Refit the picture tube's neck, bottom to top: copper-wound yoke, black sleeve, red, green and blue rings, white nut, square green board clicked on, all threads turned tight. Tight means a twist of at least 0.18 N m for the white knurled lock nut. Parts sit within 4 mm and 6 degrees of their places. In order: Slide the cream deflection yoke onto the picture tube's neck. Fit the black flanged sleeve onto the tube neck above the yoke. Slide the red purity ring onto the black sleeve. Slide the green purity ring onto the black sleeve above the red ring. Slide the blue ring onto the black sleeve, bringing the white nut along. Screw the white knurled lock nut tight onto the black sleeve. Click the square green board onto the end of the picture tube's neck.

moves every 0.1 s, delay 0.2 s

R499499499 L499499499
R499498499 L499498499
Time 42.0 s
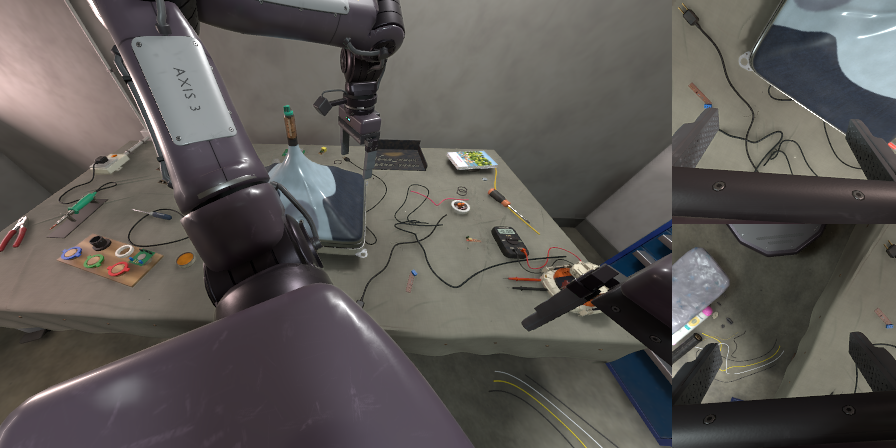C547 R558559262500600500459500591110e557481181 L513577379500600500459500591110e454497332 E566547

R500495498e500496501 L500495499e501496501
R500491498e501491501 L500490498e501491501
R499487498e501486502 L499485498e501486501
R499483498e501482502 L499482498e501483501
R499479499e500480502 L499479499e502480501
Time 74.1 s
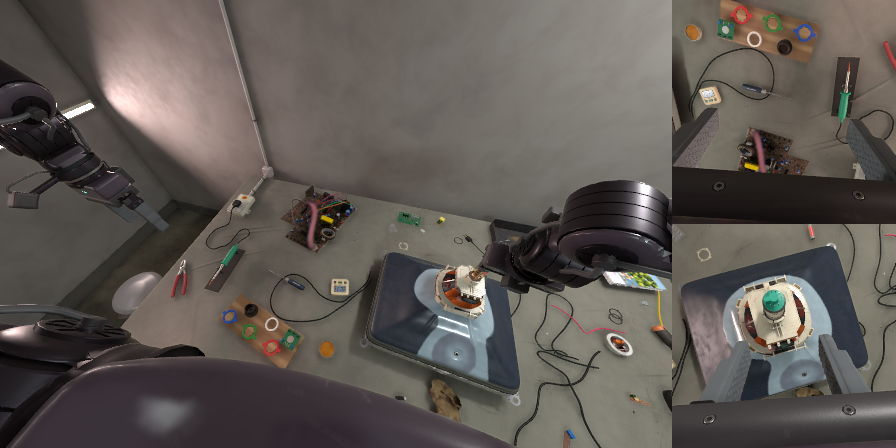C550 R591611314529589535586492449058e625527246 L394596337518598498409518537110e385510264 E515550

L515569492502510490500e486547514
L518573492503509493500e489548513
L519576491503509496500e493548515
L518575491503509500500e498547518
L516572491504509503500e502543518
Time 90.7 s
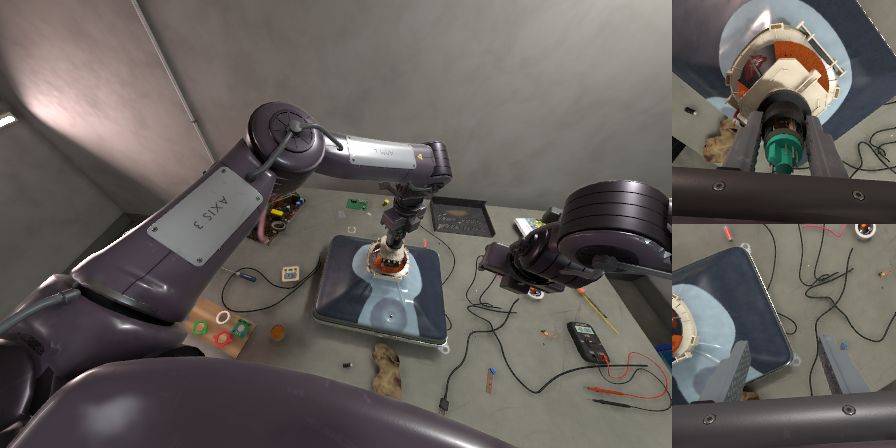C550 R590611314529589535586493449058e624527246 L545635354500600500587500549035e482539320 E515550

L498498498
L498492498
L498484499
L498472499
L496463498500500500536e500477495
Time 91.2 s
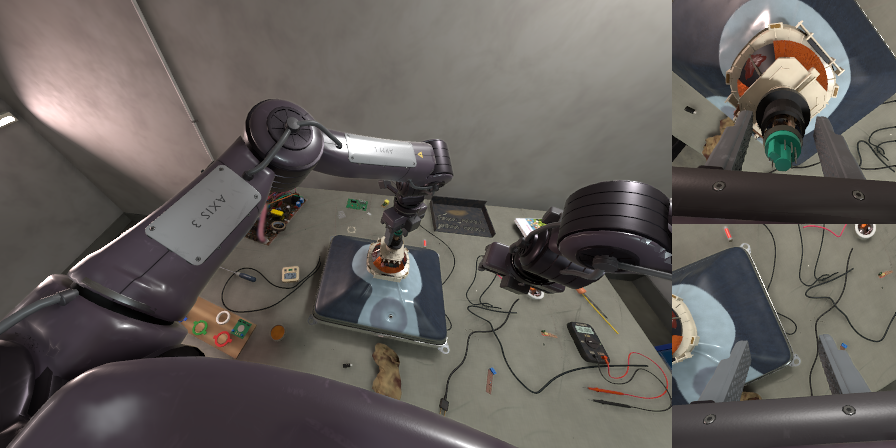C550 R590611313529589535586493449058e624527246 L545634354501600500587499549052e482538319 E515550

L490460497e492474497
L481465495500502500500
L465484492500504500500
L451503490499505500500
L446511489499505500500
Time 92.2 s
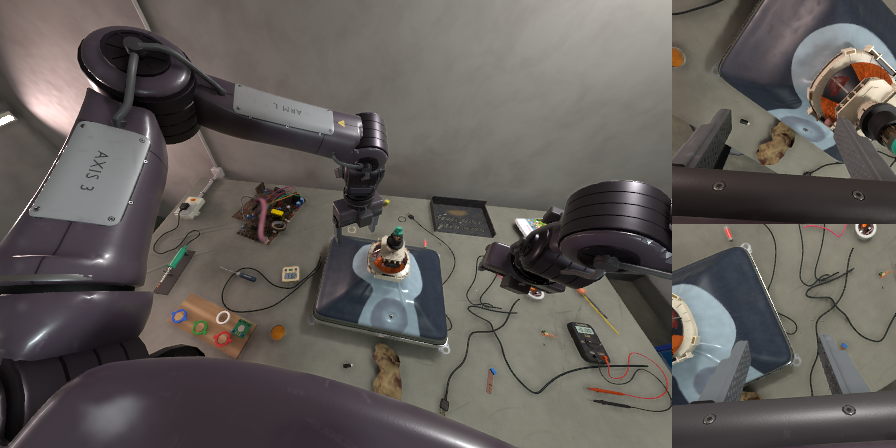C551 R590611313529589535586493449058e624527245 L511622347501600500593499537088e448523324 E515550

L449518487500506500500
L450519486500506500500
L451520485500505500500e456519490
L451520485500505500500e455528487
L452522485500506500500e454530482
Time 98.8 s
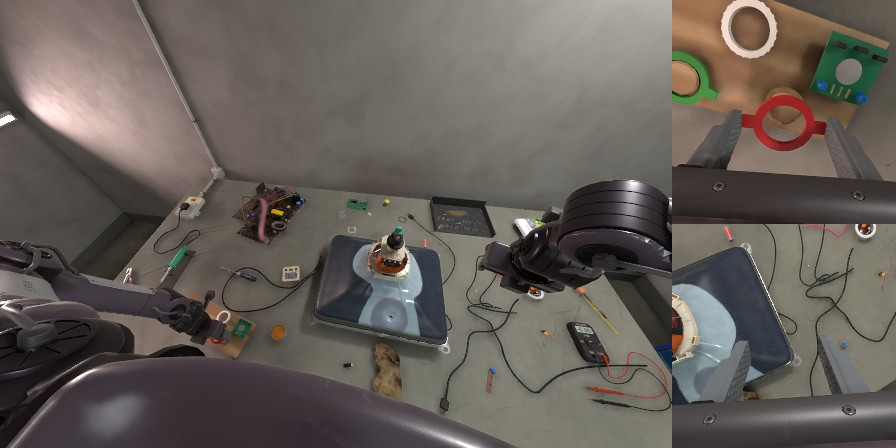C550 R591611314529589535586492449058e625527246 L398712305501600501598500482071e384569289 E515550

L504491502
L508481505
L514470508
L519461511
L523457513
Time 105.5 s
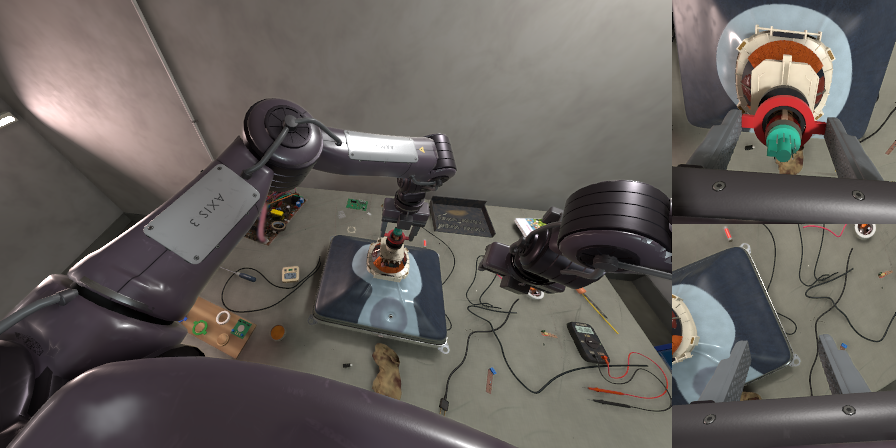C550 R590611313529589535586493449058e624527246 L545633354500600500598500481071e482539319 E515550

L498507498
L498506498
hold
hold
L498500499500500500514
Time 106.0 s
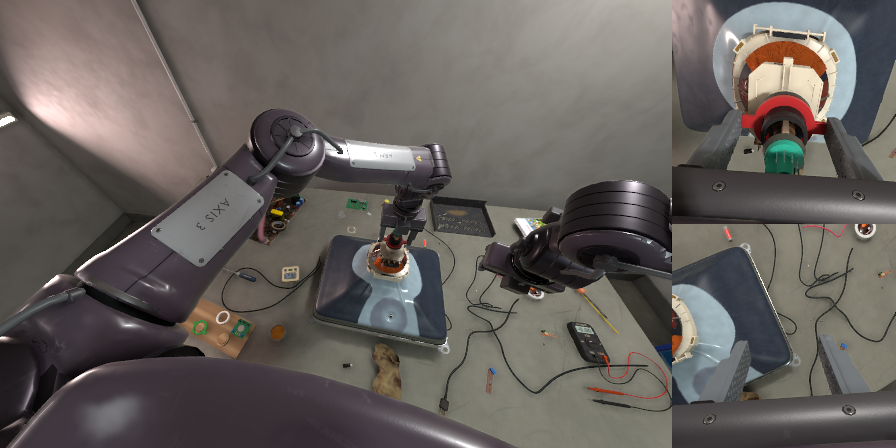C550 R590611313529589535586493449058e624527246 L545638354500600500598500482071e482541320 E515550

hold
hold
hold
hold
hold
hold
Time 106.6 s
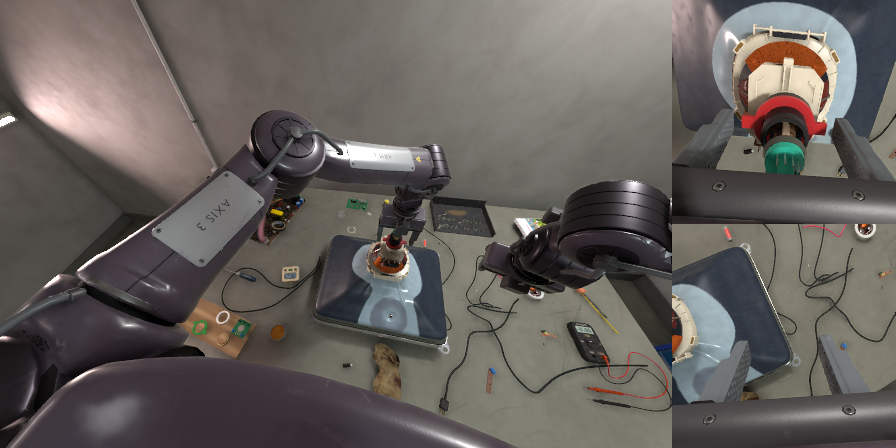C550 R590611313529589535586493449058e624527246 L545638354500600500598500482085e482542320 E515550

L498493498
L498486499
L498475499
L498465499500500500503
L496458498
L493457497
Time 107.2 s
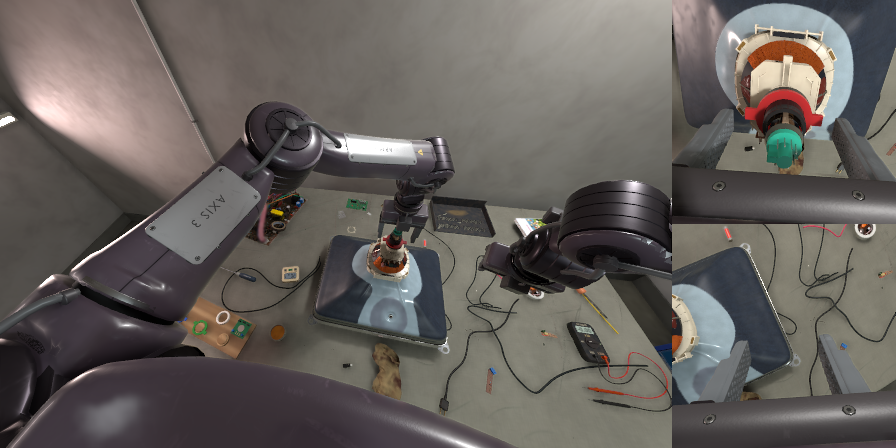C550 R590611313529589535586493449058e624527246 L545632354500600500598500481085e481538320 E515550

L477472494500501500500e478479504
L458493489499503500500e458485512
L447505487499503500500e449492513
L446509487500503500500
L447511487500503500500
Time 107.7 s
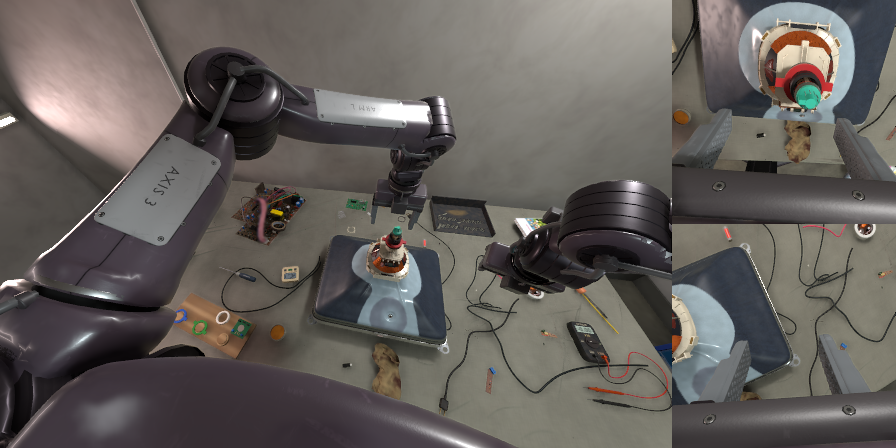C550 R590611313528589535586493449058e623527246 L535616352500600500598500479088e468526322 E515550

L449511486500503500500
L450512486500504500500
L449513486499504501500
L448514487499503501500
L449515488500503500500e458504491
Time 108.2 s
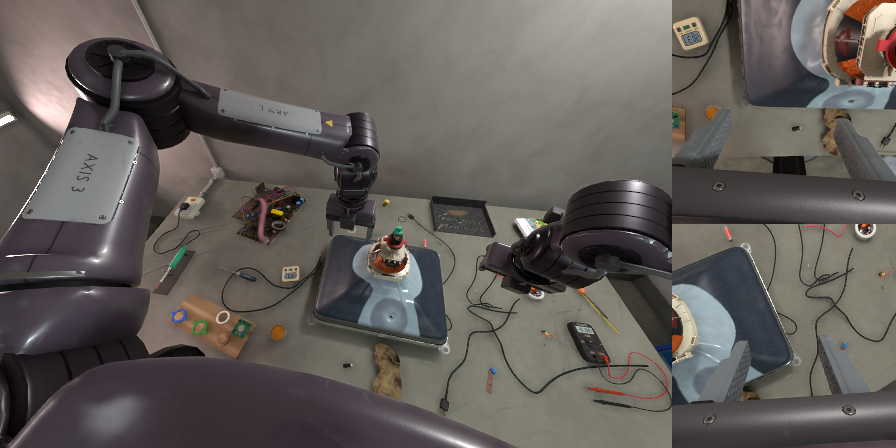C550 R590611313529589535586493449058e625527245 L507622345501600500596499473088e439525325 E515550

L450516488500503500500e460504488
L450516487500503500500
L450517487500503500500
L451517487500503500500e457521480
L452519488500503501500e459526478
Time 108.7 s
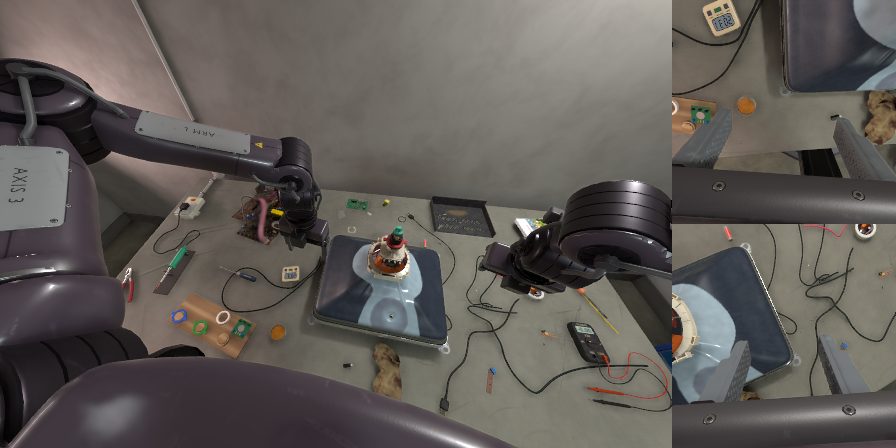C550 R591611313529589535586493449058e625528245 L482630339500600500595500468088e415529318 E515550

L451520488500503501500e461526473
L452520488500503500500e463525468
L453521487500503500500e465524464
L453522487500503500500e471524463
L453523488500503501500
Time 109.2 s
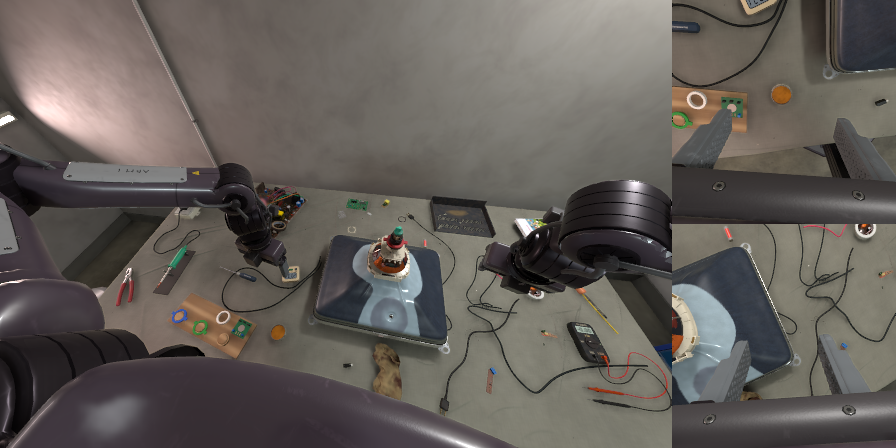C550 R591611313529589535586493449058e625527245 L455640332500600500593500462088e391542303 E515550

L454524488500504501500
L455525488500504500500
L456526489501503500500
L456528489501503500500
L457529488500503500500e494501483
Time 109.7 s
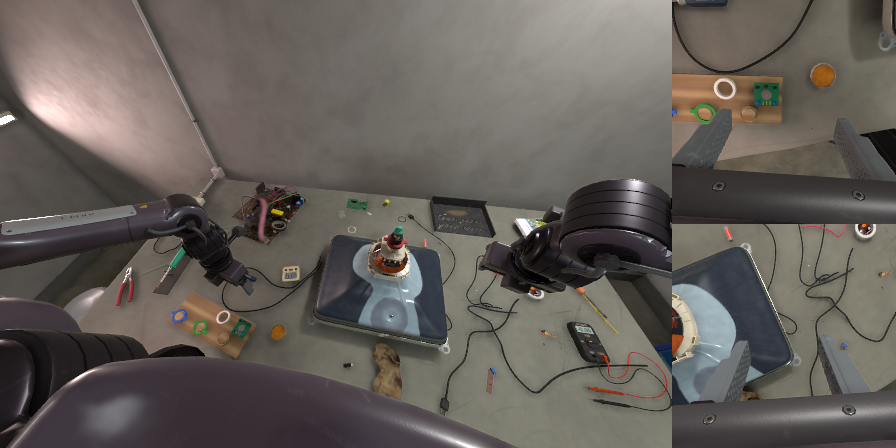C550 R591610314529589535586492449058e625527246 L426655325500600499590499456088e378551281 E515550

L459530489500503500500e497498491
L460531490500504500500e498498498
L461532490501504500500e500500504
L463534490501503501500e503503509
L464537490501503501500
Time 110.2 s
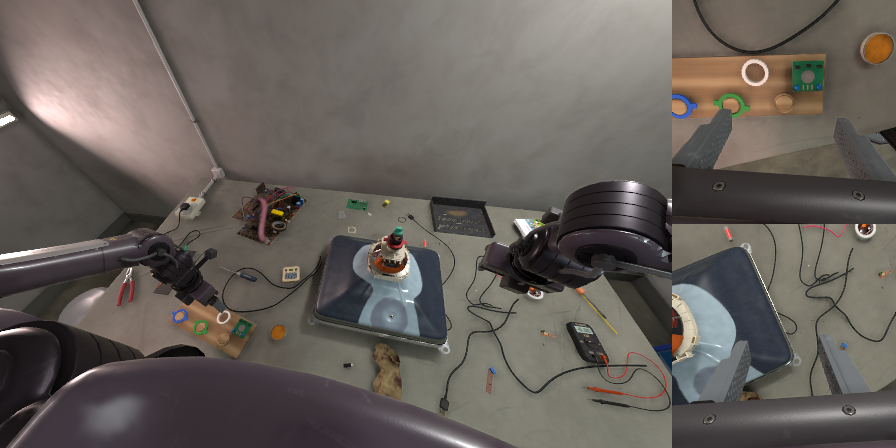C550 R591611314529589535586492449058e625528246 L402673320501600499587499450088e375553272 E515550

L466539491500503500500
Re500500501 L469540492500503500500e510517524
L473539493501503500500e511523521
L474541490501503500500e513529521
L482530493500502500500e511523513
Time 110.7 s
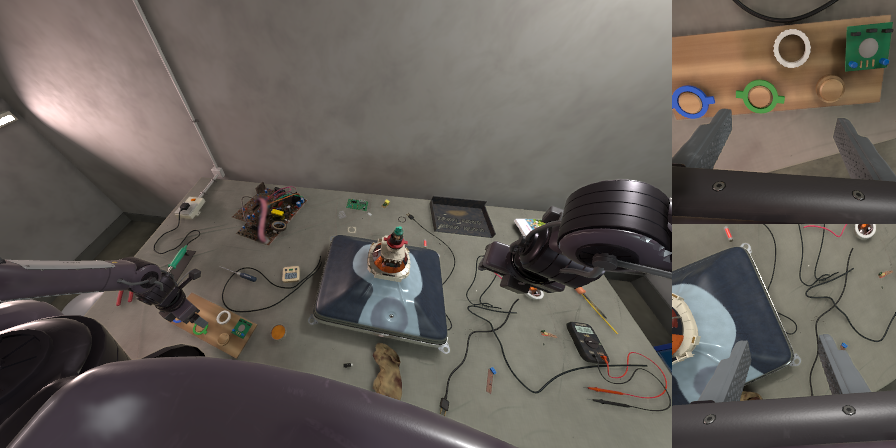C550 R591611314529589535586492449058e625528246 L384692316500600499584499445088e378557281 E515550

L489516496e507515507
L495507497e504507504
L499501498
hold
hold
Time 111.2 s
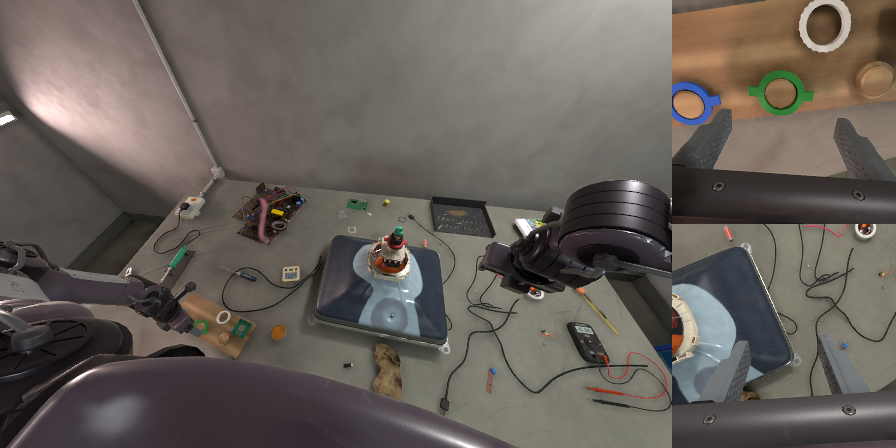C550 R591611314529589535586492449058e625528246 L374708313501600499582499442088e383567288 E515550

hold
hold
L501499499
L502499499
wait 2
L501503501
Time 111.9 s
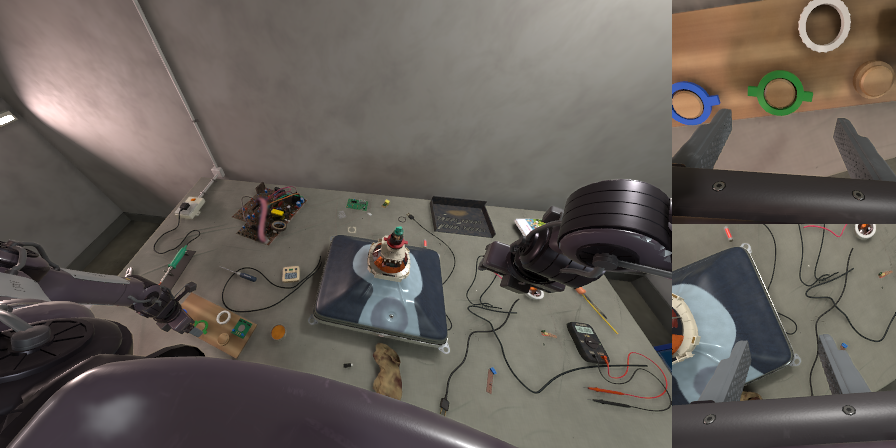C550 R591611314529589535586492449058e625528246 L374708313500600499582499443088e383567288 E515550

L501509503
L501517504
L500522505
L501521502
L501516500
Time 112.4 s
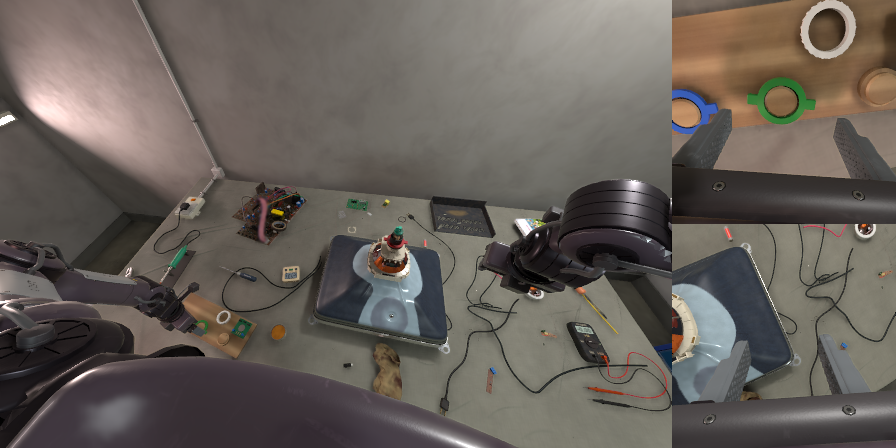C550 R591611314529589535586492449058e625528246 L374712314500600499582499443088e386571290 E515550

L501512499
L500509498
L500504499
hold
hold
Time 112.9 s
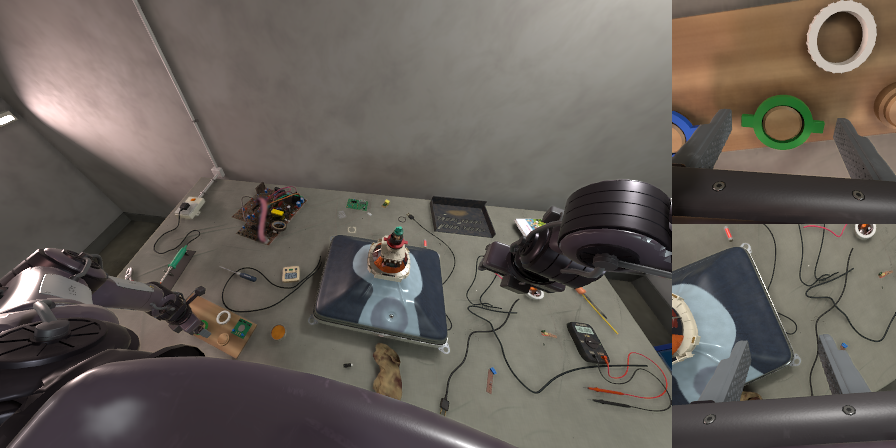C550 R591611314529589535586492449058e625528246 L374721315500600499582499443088e391581292 E515550

L500499499500501500479
hold
L501499499
hold
hold
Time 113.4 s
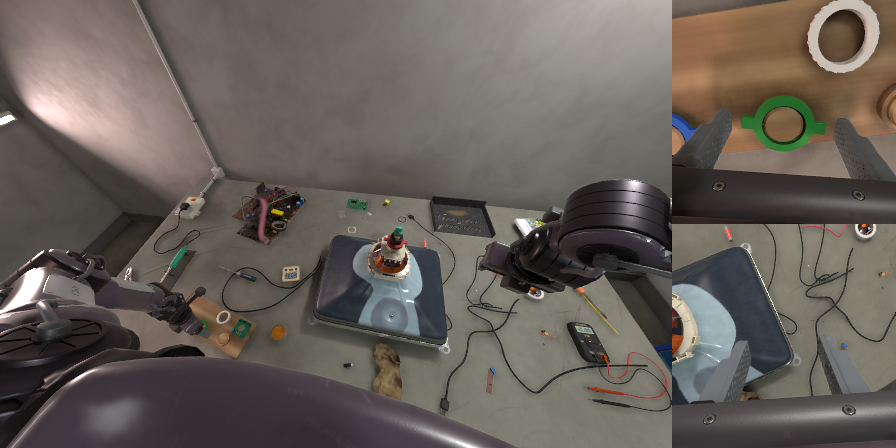C550 R591611314529589535586492449058e625528246 L374722315500600499581499442088e391581292 E515550

hold
hold
hold
L500496499501500500494
L500492499
L500486500
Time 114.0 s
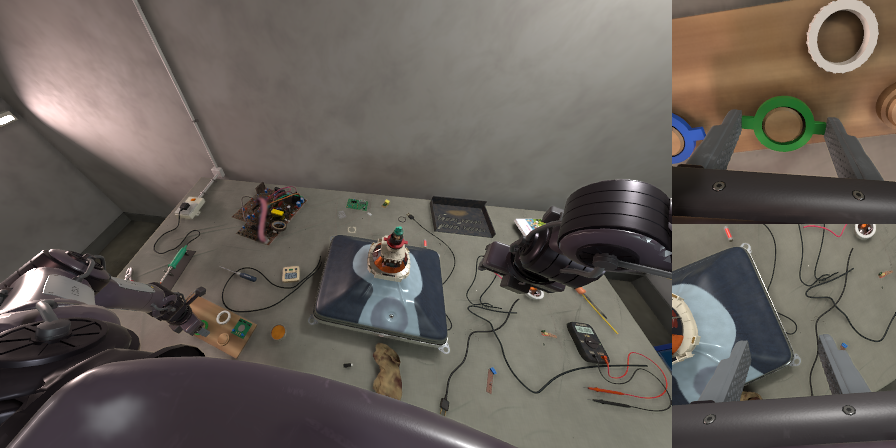C550 R591611314529589535586492449058e625528246 L374722315501600499581499442071e391581292 E515550

L500480499
L501479499
L501484499
L501491499
L501496499
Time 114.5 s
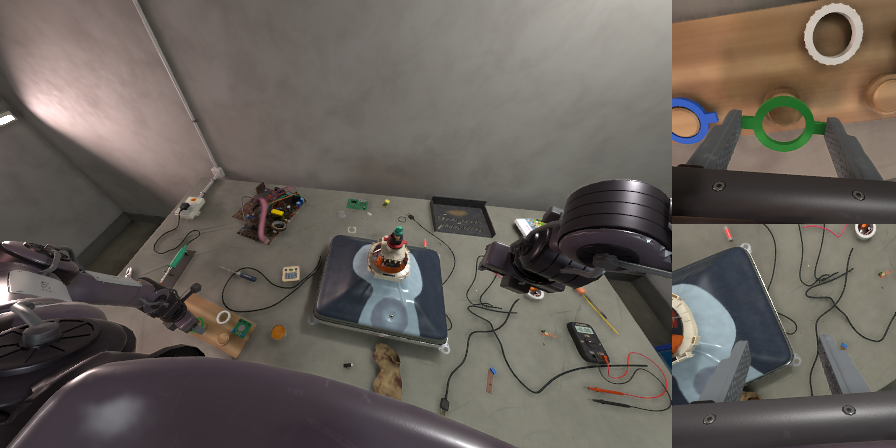C550 R591611314529589535586492449058e625528246 L374713315500600500581500442071e386573291 E515550

hold
hold
hold
L504493500500499500500
L508486501
L515475502500498501500
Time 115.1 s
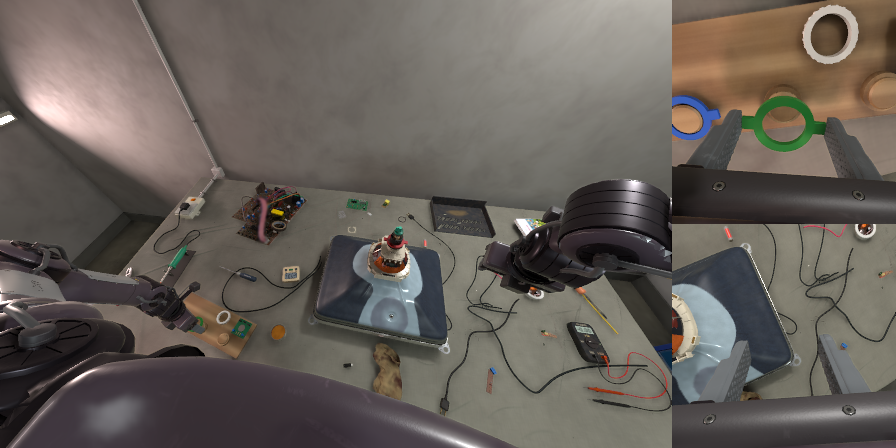C550 R591611314529589535586492449058e625528246 L374712315501600500581500442071e385571290 E515550

L522464503500497500500
L527458505500497500500
L530456506499497500500
L533457507499497500500
L536459507500497500500
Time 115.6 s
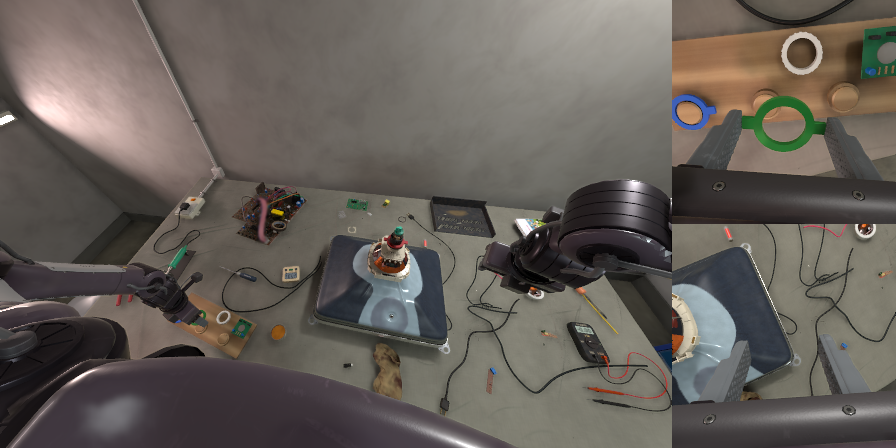C550 R591611314529589535586492449058e625528246 L383697317500600500584500445071e379559283 E515550

L538461508500497500500
L540463508499497500500
L542465508499497500500
L542466508500497500500
L543468509500497500500
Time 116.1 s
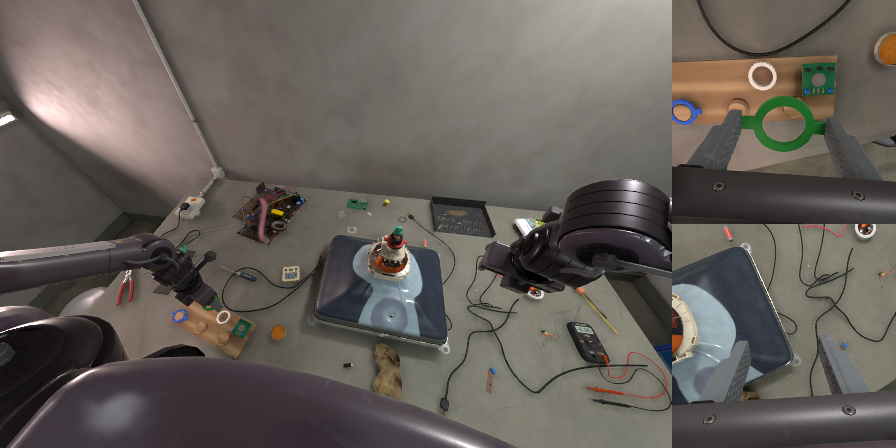C550 R591611314529589535586492449058e625528246 L403674322500600500587500450071e376553276 E515550

L545469510500496500500
L546470509499497500500
L546472509499497500500e513502532
L547474510500497500500e517500535
L547474510500497500500
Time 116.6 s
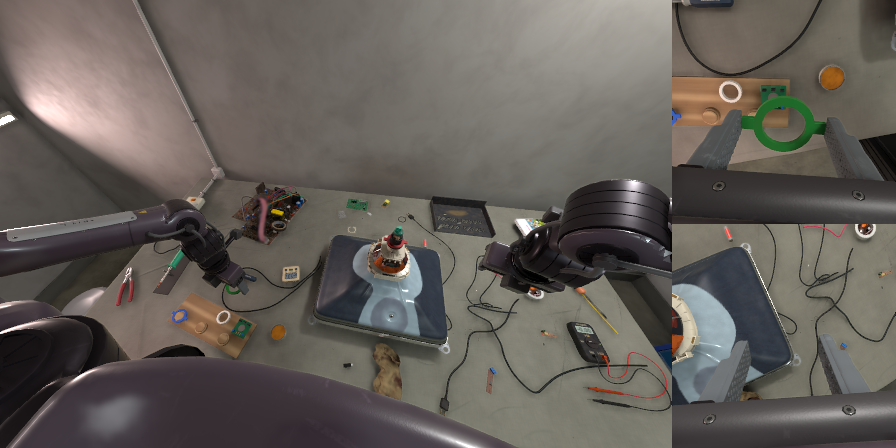C550 R591611314529589535586492449058e625528246 L428656328500600500590500456071e379554284 E515550

L547475509500497500500
L548476509500497500500e529494539
L549477510500497500500e534486540
Re500500501 L549478510500496500500e539479538
L549479510500496500500e542473534
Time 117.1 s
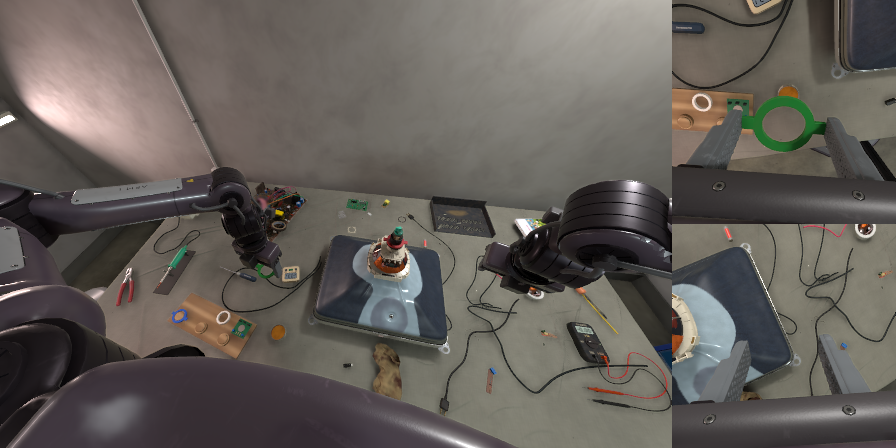C550 R591611314529589535586492449058e625528246 L451644333500600500592500460071e391553303 E515550

Re499497501 L549479510500497499500e547469529
L550480510500497499500e549467524
L550481510500497500500e552471520
L549483510500497500500e554476515
L550483511500497499500e551481510
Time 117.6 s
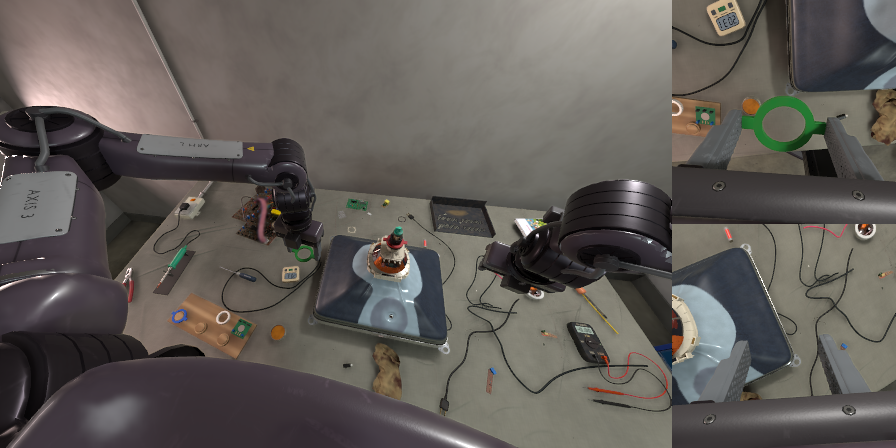C550 R590611314529589535586493449058e624527245 L481631340500600499595500467071e415538320 E515550

L550484511500497499500
L550485510500497500500
L550486510501497500500e555490500
L550487510501497500500e556490495
L551487511501497499500e555498493
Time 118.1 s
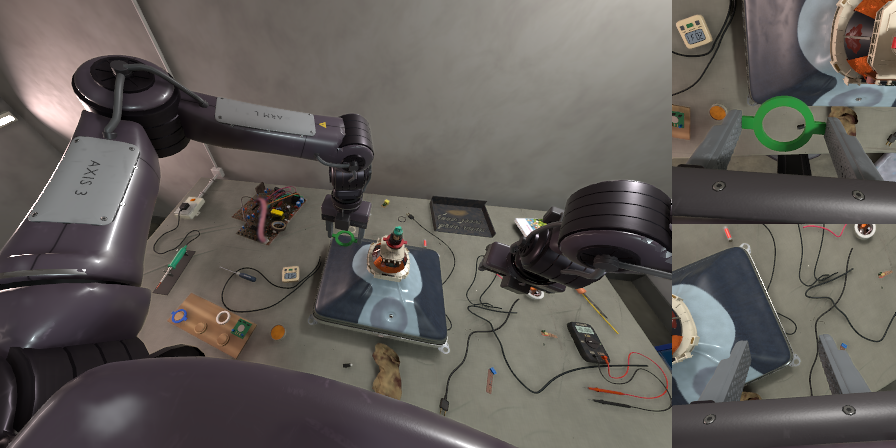C550 R590611313529589535586493449058e624527245 L507623346500600499596500473071e443529326 E515550

L550489511500497499500
L546490510500497499500
L540492509
L526499506501499500500
L511506502
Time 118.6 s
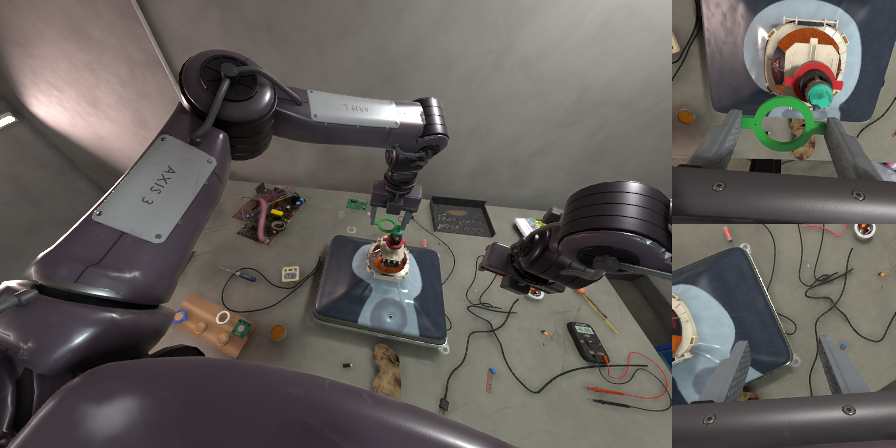C550 R590611313529589535586493449058e624527246 L538616353500600499598500479071e472528321 E515550

L502505500500499499500
hold
L497500499
hold
hold
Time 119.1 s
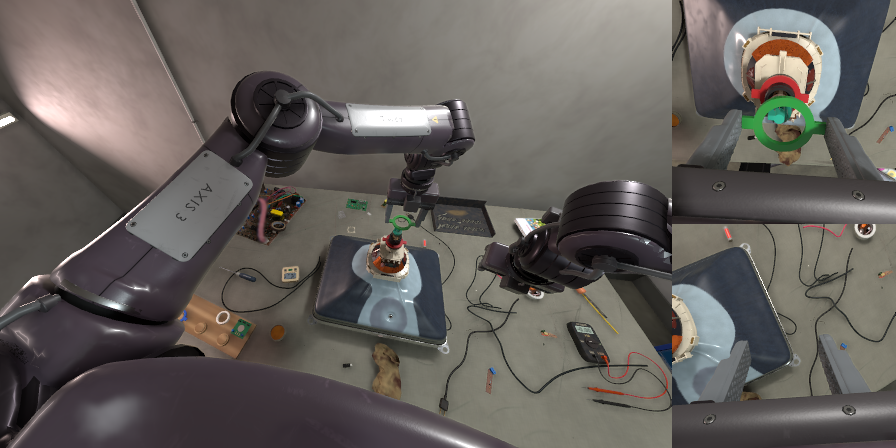C550 R590611313529589535586493449058e624527246 L546617355500600499598500481071e482531318 E515550

hold
L497500498
L496500498
hold
L497499499
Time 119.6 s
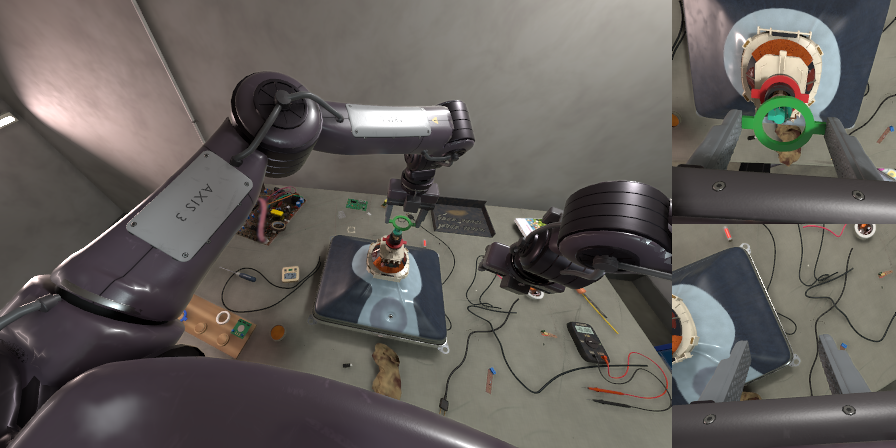C550 R590611313529589535586493449058e624527246 L546617355500600499598500481071e482531318 E515550

hold
hold
L497503498
L496508497
L496514497
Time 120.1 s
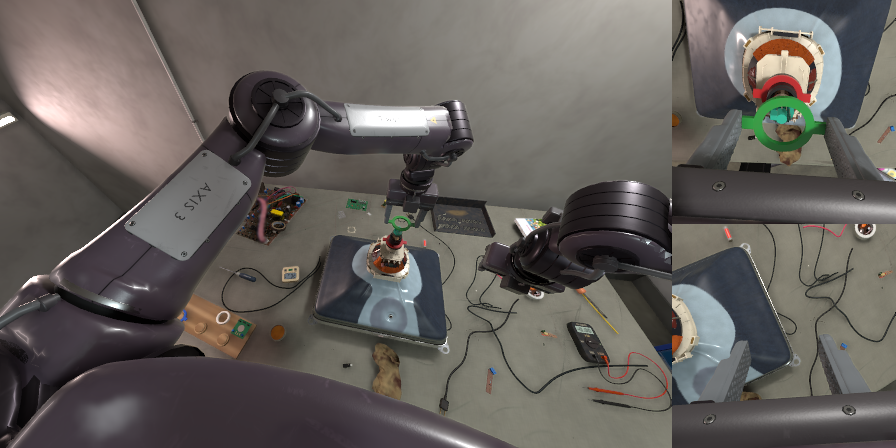C550 R590611313529589535586493449058e624527246 L546617355500600499598500481071e481531318 E515550

L497518498
L498519499
L499518499
L498514498
L498509498
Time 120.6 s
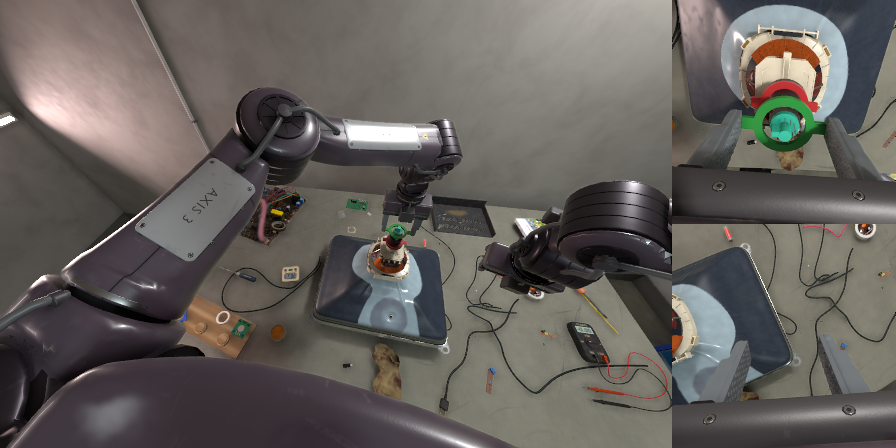C550 R590611313529589535586493449058e624527246 L545626354500600499598500481071e481535319 E515550

L498504499
hold
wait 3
L498500499
L498502499
L498504498
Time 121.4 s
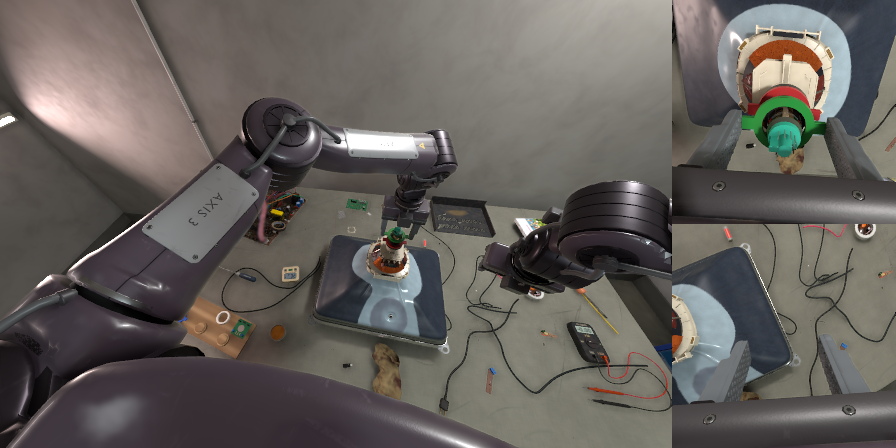C550 R590611313529589535586493449058e624527246 L545630354500600499598500481071e481538319 E515550

L498505498
L498507499
L498508499
L498507499
L498506499
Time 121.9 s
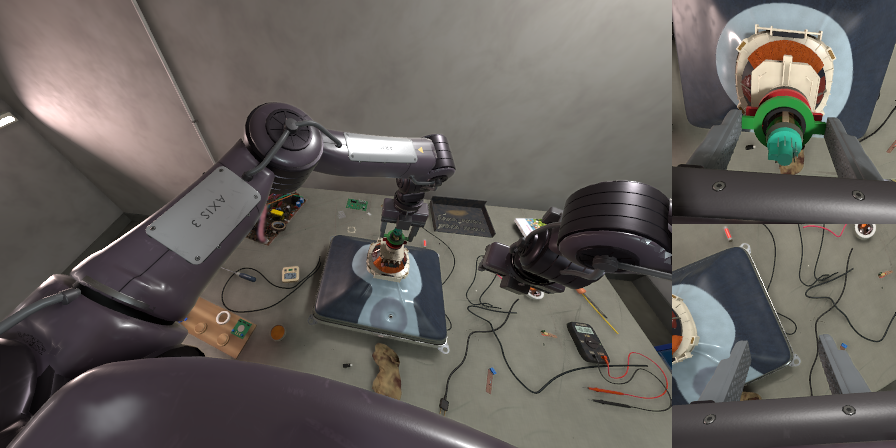C550 R590611313529589535586493449058e624527246 L545633354500600499598500481071e482540320 E515550

L498504499
hold
L498500499
hold
hold
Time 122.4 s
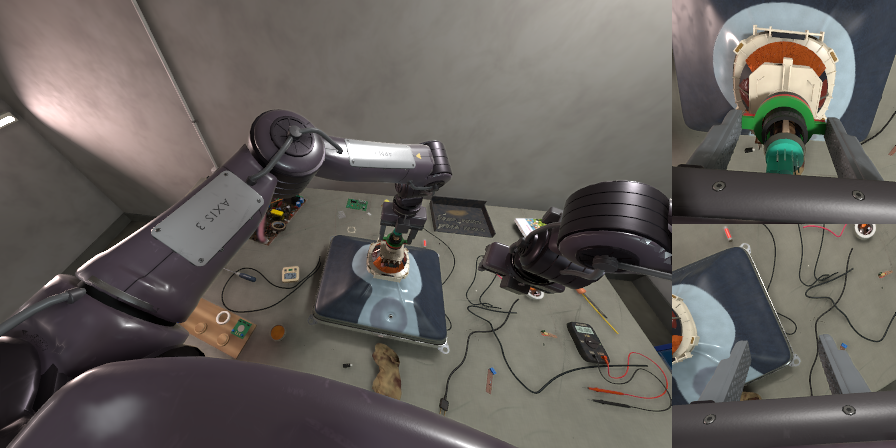C550 R590611313529589535586493449058e624527246 L545636354500600499598500481071e482542320 E515550

L498500499500500500514
hold
hold
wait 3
L498495498
L498489498
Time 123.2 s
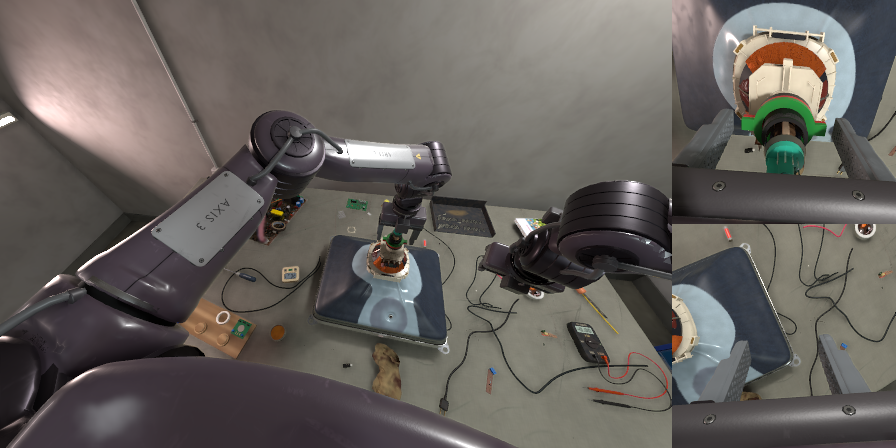C550 R590611313529589535586493449058e624527246 L545637354500600499598500481085e482542320 E515550

L498480499
L498469499
L499461498
L499459498
L498466498500501501500
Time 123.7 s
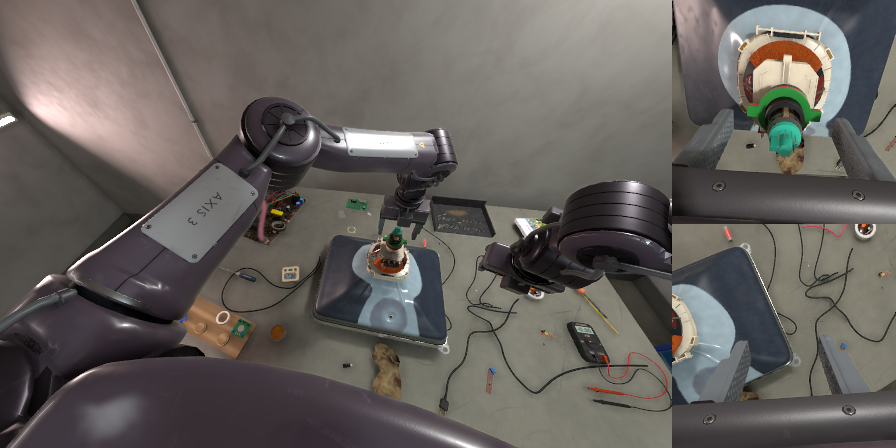C550 R590611313529589535586493449058e624527246 L545628354500600499598500481085e481537319 E515550

L498477498500502501500e505486492
L498487498e504490494
Le503497497
hold
hold
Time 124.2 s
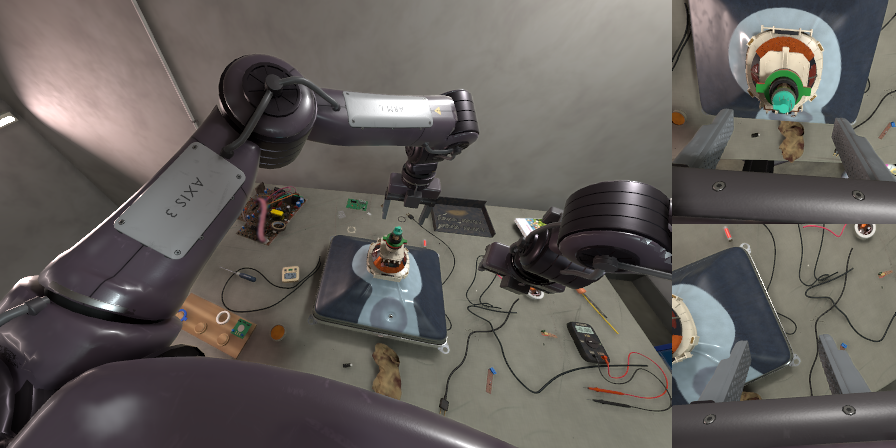C550 R590611313529589535586493449058e624527246 L545612354500600500598500479085e481527317 E515550

hold
hold
hold
B501505504
B503514513
B505525522
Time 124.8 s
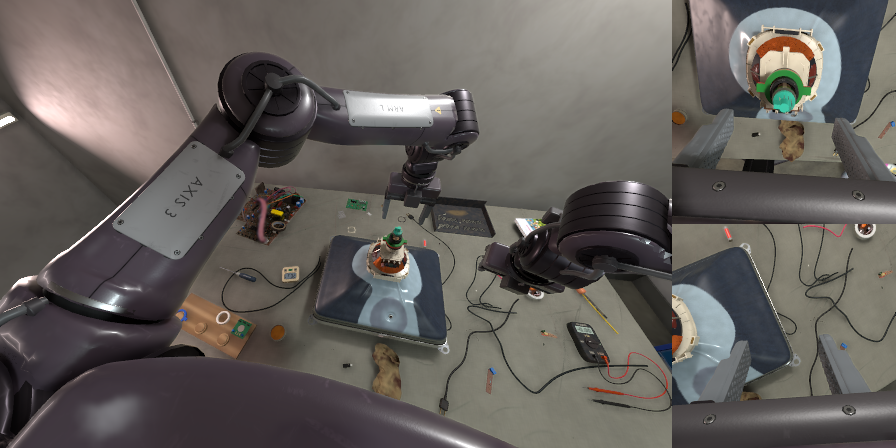C550 R590611313529589535586493449058e624527246 L545612354500600499598500479085e481527317 E515550

B506534531
B507543538
B509550545
B509556549
B509560553
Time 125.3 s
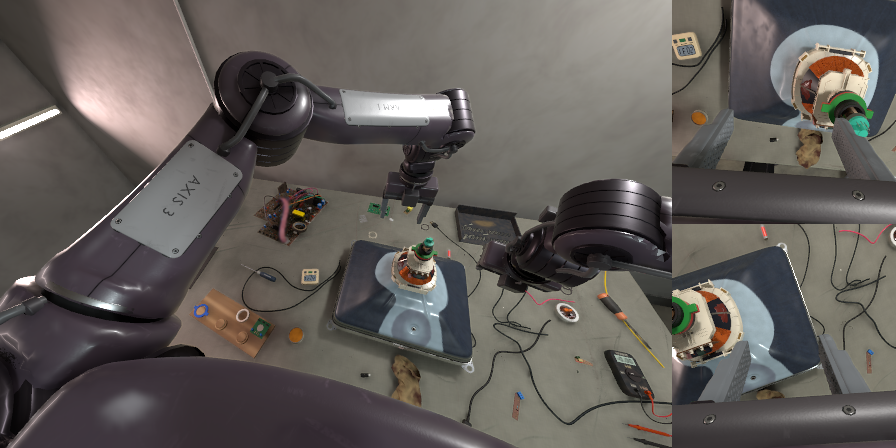C550 R589611314528589535586493449058e622526247 L543612355499600499598500479085e478527318 E515550

B510563556
B510564558
B509564558
B509562556
B509559553
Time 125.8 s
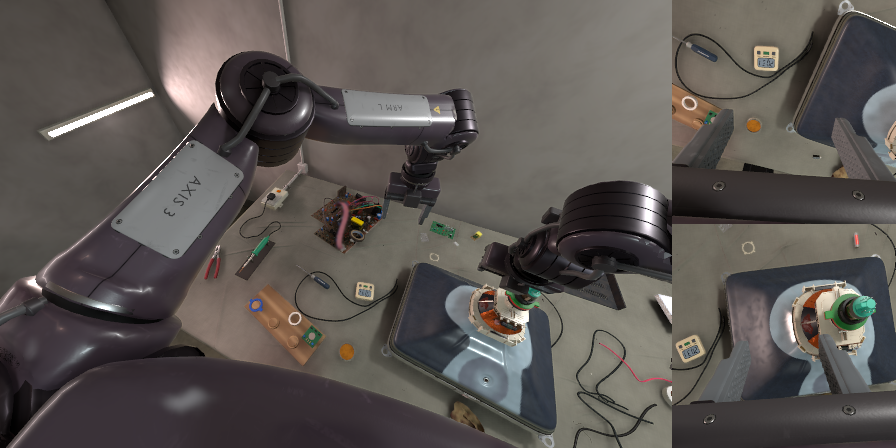C550 R590611313529589535586493449058e623527246 L545612354500600499598500479085e480526317 E515550

B509554548
B508547542
B507539536
B505531528
B504522520
